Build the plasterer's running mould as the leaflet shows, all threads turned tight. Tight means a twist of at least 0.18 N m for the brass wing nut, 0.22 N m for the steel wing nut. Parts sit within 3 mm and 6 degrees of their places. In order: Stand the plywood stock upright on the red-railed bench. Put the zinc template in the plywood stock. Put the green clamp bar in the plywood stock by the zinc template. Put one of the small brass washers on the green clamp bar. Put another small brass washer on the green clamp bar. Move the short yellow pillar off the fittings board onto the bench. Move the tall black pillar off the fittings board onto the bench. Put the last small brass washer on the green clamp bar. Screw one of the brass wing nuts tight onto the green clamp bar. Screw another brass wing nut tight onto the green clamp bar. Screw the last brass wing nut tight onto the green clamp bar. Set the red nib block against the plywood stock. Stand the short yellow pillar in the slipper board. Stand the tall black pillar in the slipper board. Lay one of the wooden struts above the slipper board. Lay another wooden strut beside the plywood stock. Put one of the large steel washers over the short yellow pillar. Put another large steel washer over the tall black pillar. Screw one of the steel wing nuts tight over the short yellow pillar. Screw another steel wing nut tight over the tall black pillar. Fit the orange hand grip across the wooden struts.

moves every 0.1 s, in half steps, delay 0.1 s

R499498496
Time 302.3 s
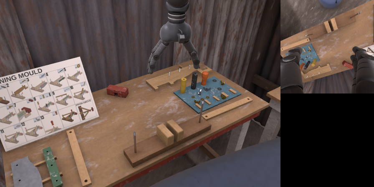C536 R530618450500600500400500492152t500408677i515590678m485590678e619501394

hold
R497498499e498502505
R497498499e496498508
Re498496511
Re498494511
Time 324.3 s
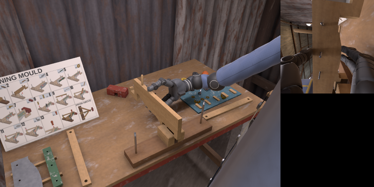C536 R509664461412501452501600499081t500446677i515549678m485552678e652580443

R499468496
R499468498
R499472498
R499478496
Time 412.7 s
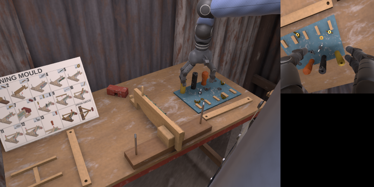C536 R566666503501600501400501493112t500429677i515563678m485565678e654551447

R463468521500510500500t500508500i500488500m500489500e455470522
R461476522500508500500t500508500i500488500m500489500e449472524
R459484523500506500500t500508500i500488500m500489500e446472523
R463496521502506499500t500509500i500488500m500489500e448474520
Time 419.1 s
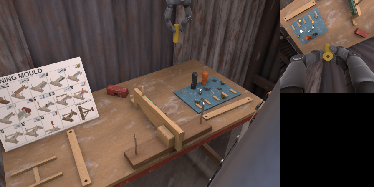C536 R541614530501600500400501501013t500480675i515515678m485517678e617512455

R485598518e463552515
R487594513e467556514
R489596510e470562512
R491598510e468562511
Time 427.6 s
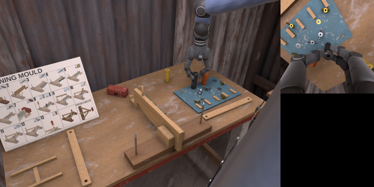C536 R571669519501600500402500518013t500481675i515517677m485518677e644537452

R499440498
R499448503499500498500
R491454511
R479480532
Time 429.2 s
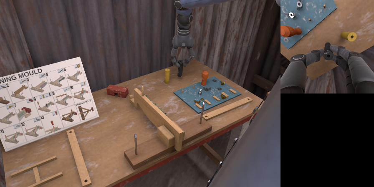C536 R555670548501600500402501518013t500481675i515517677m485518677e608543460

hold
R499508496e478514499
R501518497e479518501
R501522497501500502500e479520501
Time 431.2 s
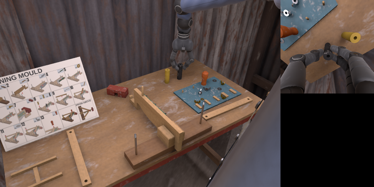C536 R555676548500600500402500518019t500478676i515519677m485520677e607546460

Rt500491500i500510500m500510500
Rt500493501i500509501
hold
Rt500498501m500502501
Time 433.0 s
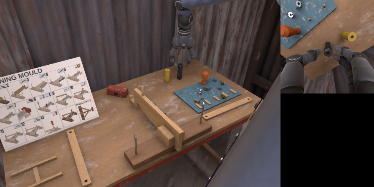C536 R555671548500600500402500518037t500469676i515529678m485529678e608543460

hold
hold
hold
Rt500497501i500503501m500503501
Rt500483505i500518504m500518504
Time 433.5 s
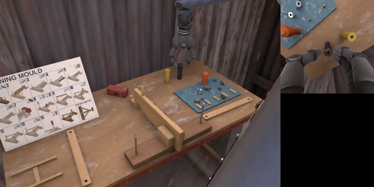C536 R555671548500600500402500518041t500468677i515531679m485531679e608543460

Rt500460505i500539504m500539504
Rt500448500i500547501m500546501
Rt500458496i500542496m500542496
Rt500478495i500526495m500526495
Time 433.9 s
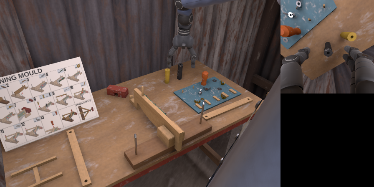C536 R555670548500600500402500518138t500417680i515578682m485578682e608543460

Rt500489496
hold
Rt500497499
R502494489t500509500i500492500m500492500
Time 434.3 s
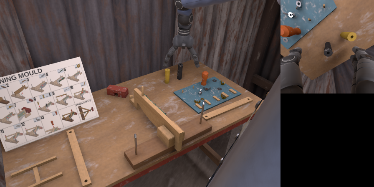C536 R555670548500600500402500518152t500407676i515590678m485590679e608543460

R509492471500496500500t500513500i500488499m500488499
R517490456500494500500t500511499i500489499m500490499e537488496
R520490449500494500500t500509499i500490499m500491499
R520490449500494500500t500507500i500488500m500489500
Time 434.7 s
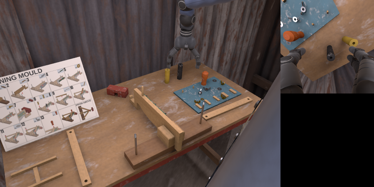C536 R559669539500600501401500514129t500423676i515574678m485575678e618539458

R522494446500492500500t500507500i500487500m500488500
R520496447500492500500t500507500i500487500m500488500
R520498449497492499500t500507500i500488500m500488500
R520498449497492499500t500507500i500487500m500488500
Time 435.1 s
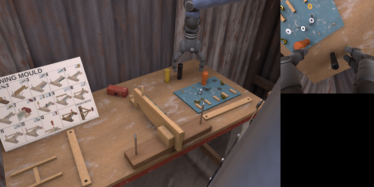C536 R563669530501600501400501509107t500431677i515560678m485562678e630538456

R520500447500492500500t500508500i500487500m500488500e537498489
R520502447500490500500t500509500i500488496m500488499
R520504449498490501500t500510500i500488490m500488493
R518506449498492501500t500510500i500487483m500488488
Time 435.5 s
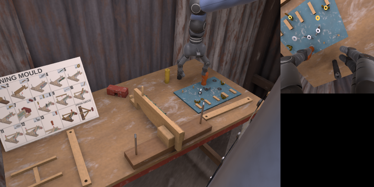C536 R568671518501600501400501501077t500443677i515541671m485543674e640537453

R519508451500492500500t500510500i500488487m500487484
R519510451500492500500t500511496i500489493m500489489
R520512449500492500500t500512490i500490498m500490494e526502489
R518514449498492501500t500512485i500488499m500491498e522506490
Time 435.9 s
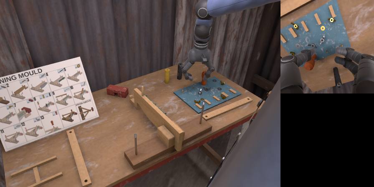C536 R572674508501600501400501495048t500458670i515527661m485529661e648537450

R519516451498492501500t500512486i500489499m500487499e524512490
R520522453500494500500t500510492i500495500
R518526454500496500500t500507497i500496500m500495500
R514530461500496500500t500505499m500497500
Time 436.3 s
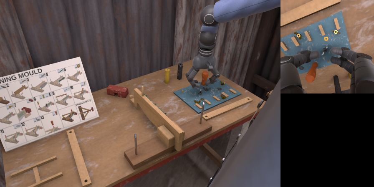C536 R576679498501600501400501491026t500470659i515519660m485519660e655539447

R509532471t500505500
R506526481t500508500
Rt500507500
R499498498t500506500
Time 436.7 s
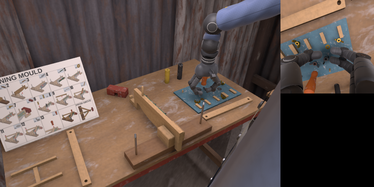C536 R577684496501600501401501490018t500477659i515518660m485518660e656542447

Rt500501500i500499500m500499500
Rt500503498i500496499m500496499
R499506496t500501499i500499499m500499499
R499524498497500499500t500502500i500501500m500501500
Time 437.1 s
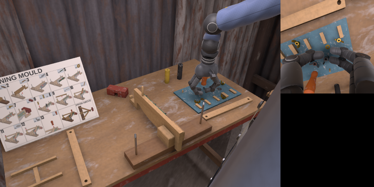C536 R577685495501600501401501490013t500480658i515515659m485516659e656542447

R499534498m500502501e473514514
R499534498
R499528498
R501522496
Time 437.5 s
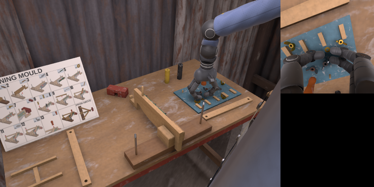C536 R577693496501600500401501490013t500481658i515517660m485517660e652545449

R501512496
hold
Rt500500501i500501501m500501501
hold
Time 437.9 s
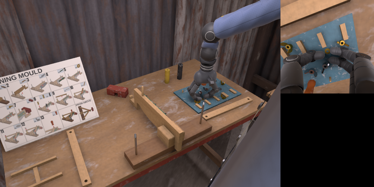C536 R577694496501600500401501490013t500481658i515517659m485517659e652545449

hold
R499500496
Rt500504501i500497501m500497501
Ri500496501m500496501
Rt500504500i500496500m500496500
Rt500499500i500501500m500495500
Ri500500499m500495500
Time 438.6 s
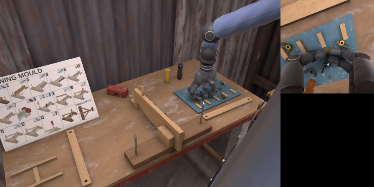C536 R577694496501600500401501490008t500484659i515516660m485512660e652545449

Rm500495500
R501500496m500501500
Rt500502499i500499500m500501500
Rt500504499i500497500m500501500
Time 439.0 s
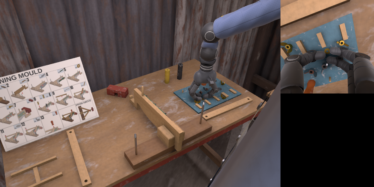C536 R577694496501600500401501490006t500484658i515516659m485510659e652545449

Rt500503499m500499500
Rt500503499i500497499
hold
hold
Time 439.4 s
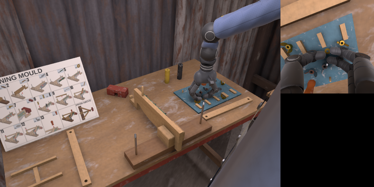C536 R577694496501600500401501490006t500484658i515516660m485509659e652545449

hold
R501486496
R499472496
R490458497498490507500
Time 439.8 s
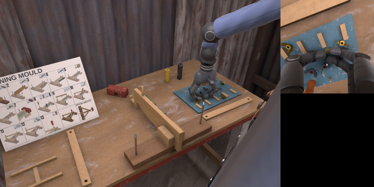C536 R577692495501600500401501490005t500484658i515516660m485509659e653544448

R481454494493478515500
R459454491488460527500e519490493
R439460487486446539500e511494494
R432468486487438549500e511504494
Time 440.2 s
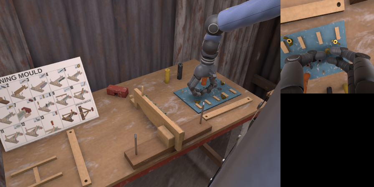C536 R568683494484598490409481464005t500484658i515516660m485509659e657542446

R432474487491436554500
R435480489497438558500
R437482488503440563500
R439482487508444565500t500503499i500495498m500499499
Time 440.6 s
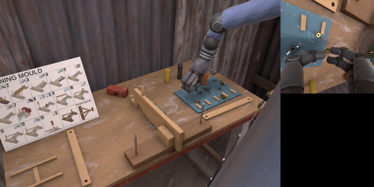C536 R553678491454584472449450430005t500485658i515516660m485509659e659545445

R440486485512448566500
R438488485516452571500
R438488485518456572500
R440490485523462572500e476566504
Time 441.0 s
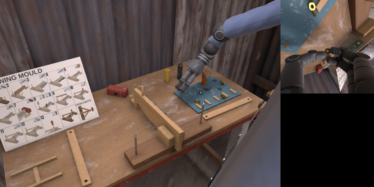C536 R541676489433563460498445416005t500485659i515516660m485508658e656554446

R439490483525468574500e477582500
R441492482523476568500e475592496
R445494483522484562500e476594491
R445494483522488558500e473598488
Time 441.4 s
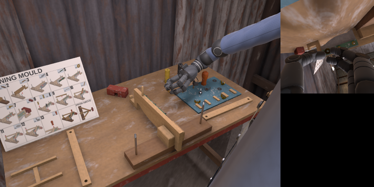C536 R527673487419534452540470413005t500485659i515516660m485508658e651569446

R444494479521492556500e471608483
R440494479521496554500e465616478
R443496475517498549500e462610477
R447496474512500536500e468588479
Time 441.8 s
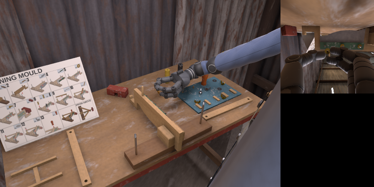C536 R515672483414509449551503414005t500485659i515516660m485508658e644588444

R461496480507502521500
R481496488503502509500
R494498494
hold
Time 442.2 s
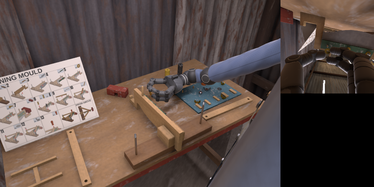C536 R509671480414500450550514415005t500485659i515516660m485508658e642594442

hold
hold
R492504496498500501500
R486508496
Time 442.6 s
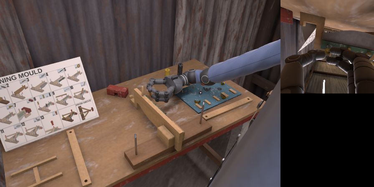C536 R508672480414500450550514414005t500485659i515516660m485508658e641595442

R485504493
R489498493
R493496492
R495496493
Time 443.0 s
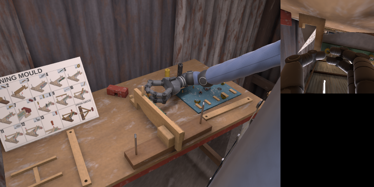C536 R505673479414499450550513414005t500485659i515516660m485508658e639596442

hold
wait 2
R499496496
R497496497502498499500
R497496497
